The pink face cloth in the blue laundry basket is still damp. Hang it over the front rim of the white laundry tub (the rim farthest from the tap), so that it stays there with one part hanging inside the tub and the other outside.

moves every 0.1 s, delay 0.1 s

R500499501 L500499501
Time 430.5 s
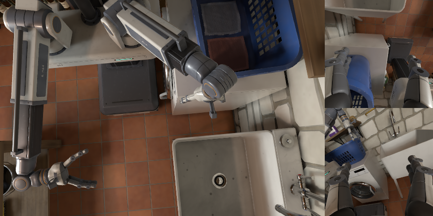C581 R421714221598507517513538408126t500425646i512574647m488574647e364705236 L533691285500600500400500493126t500575645i512426647m488426647e518640303

R500496501 L500496501
R500489501e500490500 L500489501e500490500
R499481501e500482500 L499481501e500482500
R499476501e500477500 L499476501e500477500
R499477501e500478500 L499477501e500478500
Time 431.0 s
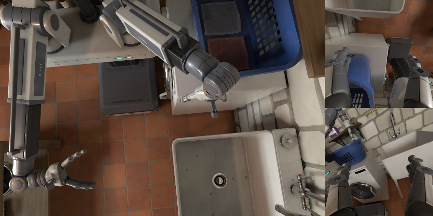C581 R421708221598507517513538408126t500425646i512574647m488574647e364700236 L533685285500600500400500493126t500575645i512426647m488426647e519636303

R500481501e500481500 L500481501e500482500
R500488501 L500488501
hold
R500498500
hold
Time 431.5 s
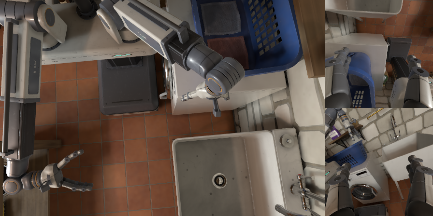C581 R421702221598507517513538408126t500425646i512574647m488574647e364693236 L533679285500600500400500493126t500575645i512426647m488426647e519628303

hold
L501498502t500499500i500501500m500501500
L508495508499504497500t500491500i500509500m500509500
L516491515499508495500t500488500i500512500m500512500
L523489522499511493500t500489500i500511500m500511500
L527487526498512491500t500492500i500511500m500511500
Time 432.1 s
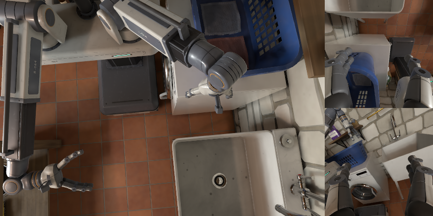C581 R421702221598507517513538408126t500425646i512574647m488574647e364693236 L537677288504600499400504499116t500567646i512434647m488434647e520627306

L529486530498514491500t500494500i500511500m500511500
L531486532499515491500t500494500i500511500m500511500
L531486534499516491500t500494500i500511500m500511500
L530486535499516491500t500493500i500511500m500511500
L529487537500516491500t500492500i500511500m500511500
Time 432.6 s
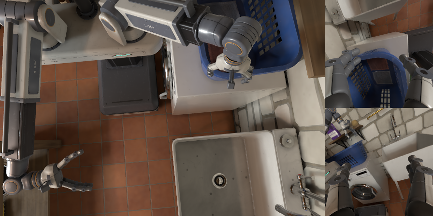C581 R421702221598507517513538408126t500425646i512574647m488574647e364693236 L554670303518598492405520524088t500556646i512451647m488451647e525623321

L528489538500517492500t500492500i500511500m500511500
L526491541501517494500t500491500i500511500m500511500
L524493544503517496500t500491500i500505500m500505500
L517497546505517499500t500491500i500505500m500505500
L510503547507517502500t500489500
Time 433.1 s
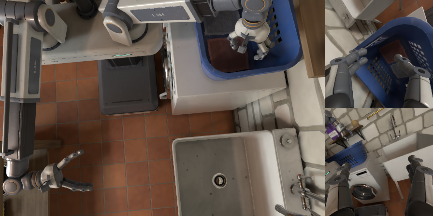C581 R421702221598507517513538408126t500425646i512574647m488574647e364693236 L569665323526595485420530552060t500543646i512466647m488466647e533620340

L504511545509516504500t500498499i500505499m500505499
L500519542509515505500t500491498i500509498m500509498
L499529535509515506500t500497499i500502499m500502499
L500537529508515505500t500491499i500504500m500504500
L501544521507515504500t500500501i500496501m500496501
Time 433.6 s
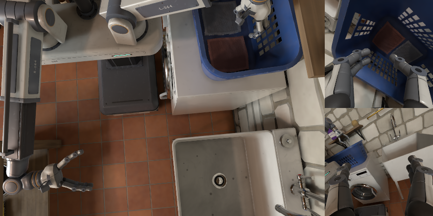C581 R421702221598507517513538408126t500425646i512574647m488574647e364693236 L572674346516598493437516576041t500532645i512473646m488473646e541625354

L501548515505515504500i500496501m500496501
L502550508504515503500
L503551505503514502500
L505551503502513502500
L509550502502513503500
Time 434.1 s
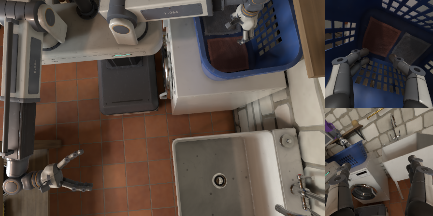C581 R421702221598507517513538408126t500425646i512574647m488574647e364693236 L574700353508600498460505592045t500532646i512470647m488470647e544645357

L515549502502513504500
L521546503501513504500
L530539504500512505500
L537531504499510506500
L537525504499508506500
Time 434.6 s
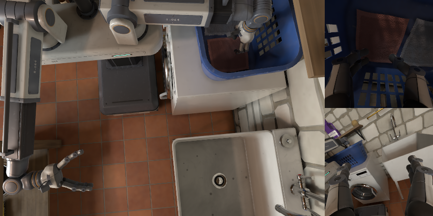C581 R421702221598507517513538408126t500425646i512574647m488574647e364693236 L583726354500600500483500599045t500532646i512470647m488470647e558665357

L532522504499506507500
L523519503499503507500
L516516502499501506500
L508508502500501503500
L502502501
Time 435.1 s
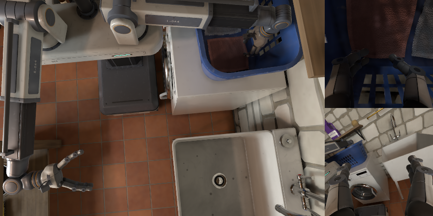C581 R421702221598507517513538408126t500425646i512574647m488574647e364693236 L598738355487599499492500600045t500532646i512470647m488470647e581676358

L499499500500500500500
hold
L500499501
L501505500
L503512500500500501500
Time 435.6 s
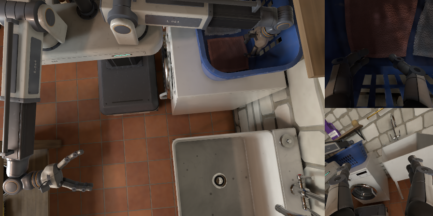C581 R421702221598507517513538408126t500425646i512574647m488574647e364693236 L599739355486599499493500600045t500532646i512470647m488470647e583676358

L504515499
L504514500500500501500
L503512500
L502510500
L500506500
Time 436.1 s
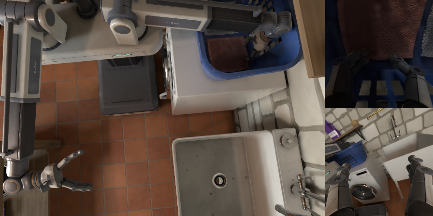C581 R421702221598507517513538408126t500425646i512574647m488574647e364693236 L601747355484599499493500600045t500532646i512470647m488470647e586683358

L499503500
L499501500
L499501500
L499501501
L499502501
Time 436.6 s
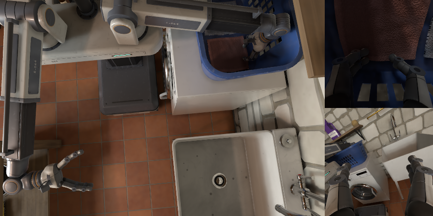C581 R421702221598507517513538408126t500425646i512574647m488574647e364693236 L601749355485599499493500600045t500532646i512470647m488470647e586685358

hold
hold
Lm500499500
L499501500
hold
Lt500501500m500499501
L499501501
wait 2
Lt500495500i500505500m500504501
hold
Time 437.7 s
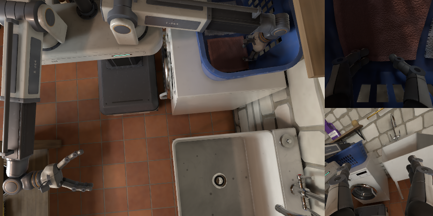C581 R421702221598507517513538408126t500425646i512574647m488574647e364693236 L601750355485599498493500600046t500532646i512470647m488469646e586685358

Lt500495500i500505500m500504500
Lt500495500i500505500m500505500
Lt500495500i500505500m500505500
Lt500495500i500505500
Lt500495500i500505500m500504501
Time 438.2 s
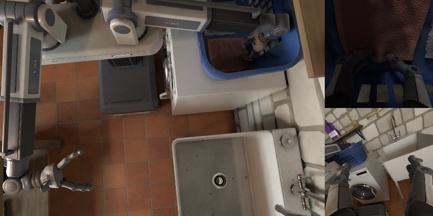C581 R421702221598507517513538408126t500425646i512574647m488574647e364693236 L601750355485599498493501600033t500525646i512477647m488473646e586685358

Lt500495500i500505500m500504501
Lt500495500i500505500m500504500
L499502501t500495500i500505500m500505500
Lt500495500i500505500m500505500
Lt500495500i500505500
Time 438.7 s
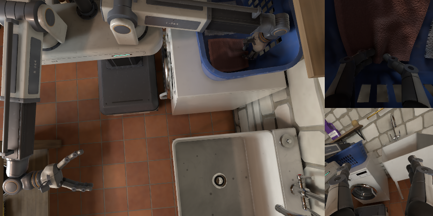C581 R421702221598507517513538408126t500425646i512574647m488574647e364693236 L601750355485599498493500600019t500517646i512484647m488478646e586685358

Lt500495500i500505500m500504501
Lt500495500i500505500m500504501
Lt500495500i500506500
Lt500495500i500506500m500504501
Lt500494499i500506499m500504500
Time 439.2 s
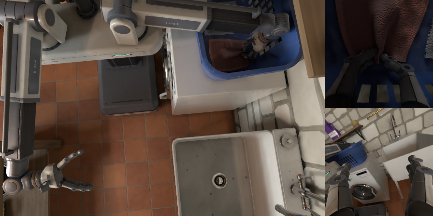C581 R421702221598507517513538408126t500425646i512574647m488574647e364693236 L601750355485599499493500600006t500510646i512490647m488484646e586685358

L500501501t500494499i500507499m500504500
Lt500498499i500503499m500505500
L500502500
Lm500504500
Lm500504500
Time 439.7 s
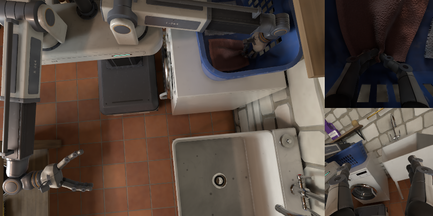C581 R421702221598507517513538408126t500425646i512574647m488574647e364693236 L601750355485599499493500600002t500510646i512491648m488489646e586685358

L499501501m500504500
Li500504498m500501500
Lt500488495i500511495m500506497
Lt500480490i500517492m500512494
Lt500475486i500521489m500517492
L500501501
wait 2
L497491500500500499500
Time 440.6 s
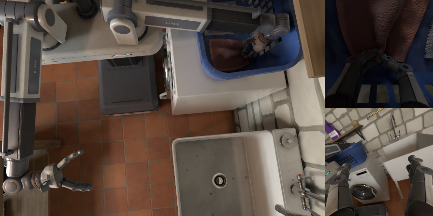C581 R421702221598507517513538408126t500425646i512574647m488574647e364693236 L601750355485599499493500600000t500508646i512492647m488492645e586685358

L493482499500500497500
L488474498500500495500
L483469498501500494500
L476465497501500494500
L470462495500500493500
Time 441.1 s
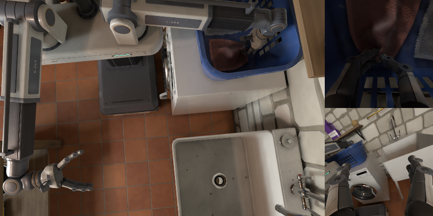C581 R421702221598507517513538408126t500425646i512574647m488574647e364693236 L596738354492600500493500600000t500508646i512492647m488492645e577677357

L466461494500500493500
L465461493500501494500
L469459493500501495500
L476455494500501495500
L483451495500501494500
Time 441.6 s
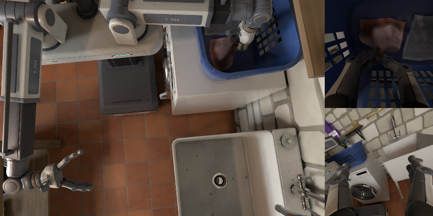C581 R421702221598507517513538408126t500425646i512574647m488574647e364693236 L579717351504600499493501600000t500508646i512492647m488492645e553660355

L488449495499502495500
L492448496499502495500
L496448496499502495500
L498448494499502495500
L499448492499503495500
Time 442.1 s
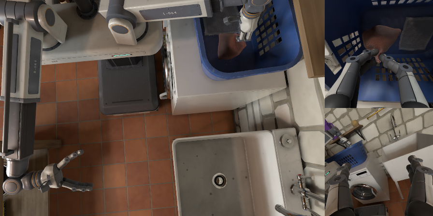C581 R421702221598507517513538408126t500425646i512574647m488574647e364693236 L574690348515599498497503600000t500508646i512492647m488493645e542640354

L500449489498503493500
L501450487497504492500
L501451484497505491500
L501452482497505491500
L502453479497506490500
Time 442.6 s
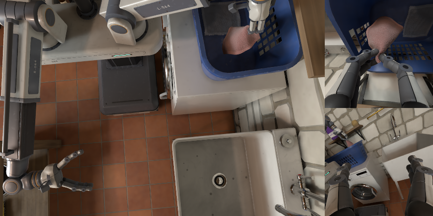C581 R421702221598507517513538408126t500425646i512574647m488574647e364693236 L574663341528596492505507600000t500508646i512492647m488493645e537620351

L502454478496506489500
L502458478496506489500
L502463479496505490500
L502469481497505491500
L502475485497504492500
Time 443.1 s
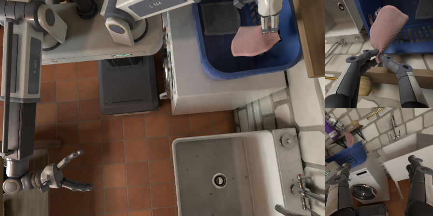C581 R421702221598507517513538408126t500425646i512574647m488574647e364693236 L576641329544588482517512598000t500508645i512492647m488493645e531605346

L501486492
L500495498499501498500
L500499500
hold
hold
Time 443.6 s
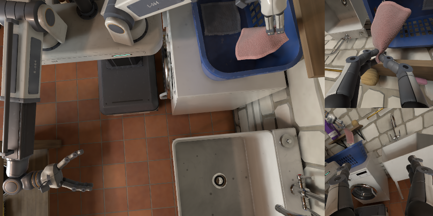C581 R421702221598507517513538408126t500425646i512574647m488574647e364693236 L576636325548585478520513597000t500508645i512492647m488493645e529601345

hold
L499499501
L499499502
hold
hold
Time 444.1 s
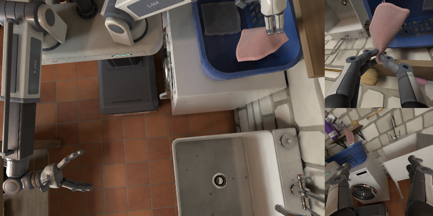C581 R421702221598507517513538408126t500425646i512574647m488574647e364693236 L576636326548585478520513597000t500508645i512492647m488493645e529601345

hold
hold
hold
hold
hold
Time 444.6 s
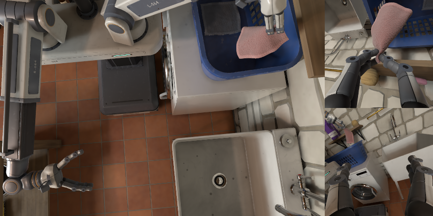C581 R421702221598507517513538408126t500425646i512574647m488574647e364693236 L576636326548585478520513597000t500508645i512492647m488493645e529601345

hold
hold
hold
hold
hold
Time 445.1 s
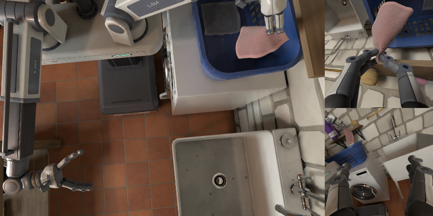C581 R421702221598507517513538408126t500425646i512574647m488574647e364693236 L576636326548585478520513597000t500508645i512492647m488493645e529601345

hold
hold
hold
hold
hold
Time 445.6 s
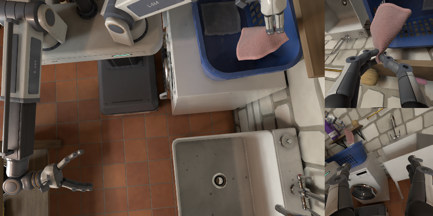C581 R421702221598507517513538408126t500425646i512574647m488574647e364693236 L576636326548585478520513597000t500508645i512492647m488493645e529601345

hold
hold
hold
hold
hold
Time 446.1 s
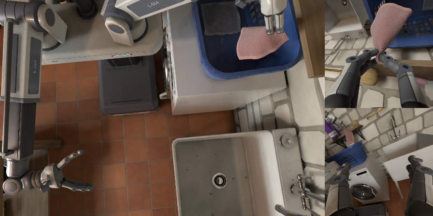C581 R421702221598507517513538408126t500425646i512574647m488574647e364693236 L576636326548585478520513597000t500508645i512492647m488493645e529601345

hold
hold
hold
hold
hold
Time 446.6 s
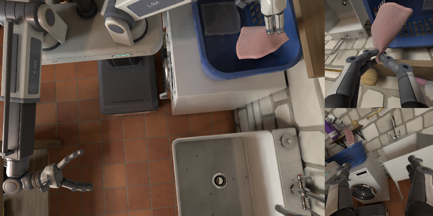C581 R421702221598507517513538408126t500425646i512574647m488574647e364693236 L576636326548585478520513597000t500508645i512492647m488493645e529601345

hold
hold
hold
L497496486500504498500
L494493471499509495500
L491492459498513493500
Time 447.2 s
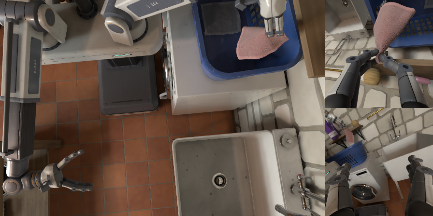C581 R421702221598507517513538408126t500425646i512574647m488574647e364693236 L575635322549584476524513596000t500508645i512492647m488493645e529601344

L490493454498514493500
L489494450498515493500
L488496448498516493500
L487499448498516493500
L486502449498515494500
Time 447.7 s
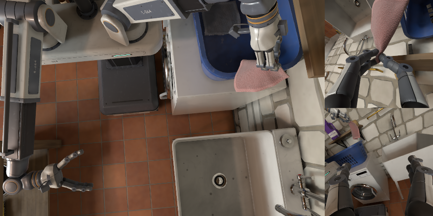C581 R421702221598507517513538408126t500425646i512574647m488574647e364693236 L569633295551576460551511586000t500508645i512492647m488493645e523603331

L485505449499515495500
L485508450499515496500
L484512451499514497500
L483516452500514498500
L483520453500513498500
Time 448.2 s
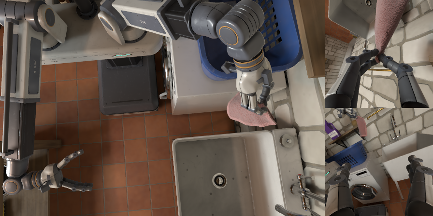C581 R421702221598507517513538408126t500425646i512574647m488574647e364693236 L560638268544572447572507569000t500507645i512492647m488493645e519608316

L484523455500512498500
L484526457500512498500
L484528459500512498500
L484531460500511499500t500478487
L484532461500510499500
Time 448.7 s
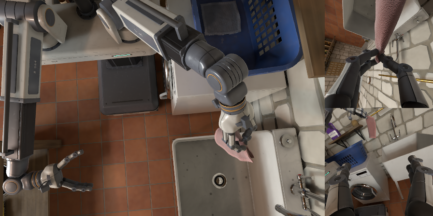C581 R421702221598507517513538408126t500425646i512574647m488574647e364693236 L551652243534571439585504552000t500507645i512492647m488493645e517619300

L484533462500510499500
L483534463500510499500
L484536464500509499500
L485537465500509499500
L485537466500509499500
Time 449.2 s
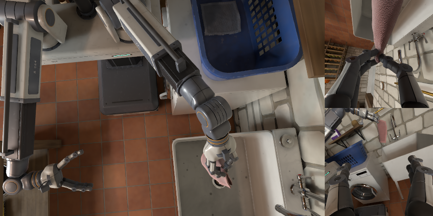C581 R421702221598507517513538408126t500425646i512574647m488574647e364693236 L542672223524571434593502536000t500507645i512492647m488493645e515634285

L484538467499509500500
L485539468500508500500
L485540469500508499500
L486542471500508499500
L486544474500508499500
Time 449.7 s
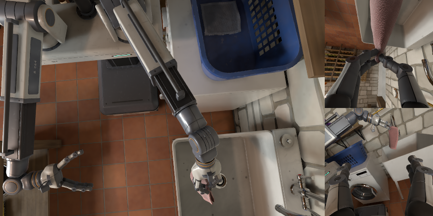C581 R421702221598507517513538408126t500425646i512574647m488574647e364693236 L533694205515571431598501521000t500507645i512492647m488493645e514651271

L487544478500507499500
L488545483500506500500
L490543489500504500500
L490540494500503500500
L487535497500503500500
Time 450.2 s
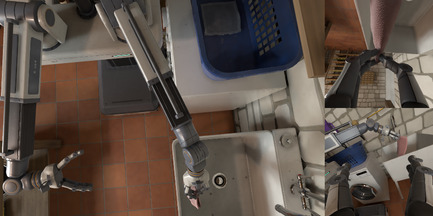C581 R421702221598507517513538408126t500425646i512574647m488574647e364693236 L526718195508571430599500511000t500507645i512492648m488493645e512671261

L484531497
L481525497500501500500
L478519497500501500500
L474513498
L472508498500501500500
